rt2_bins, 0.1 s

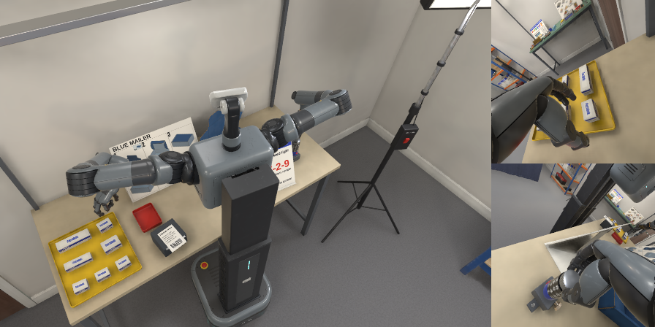R 274 -498 1008, 1 -1 -100, -50 87 -1, 31, tips 16 19 123, 25 67 124, 6 66 124, -13 40 64. L 279 489 996, 0 0 -100, 48 -88 0, 71, tips 17 -3 124, 27 -90 125, 6 -90 125, -13 -40 67. Base. Camera -695 363 2290, 56 -32 -76, -44 -89 5

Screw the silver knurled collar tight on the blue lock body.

0 128 128 128 128 129 87 213 128 128 128 128 127 128 128 127 128 128 128 127 128 128 128 128 128 128 66 128 128 128 128 128 128 128 128 128 128 128 128 128 128 128
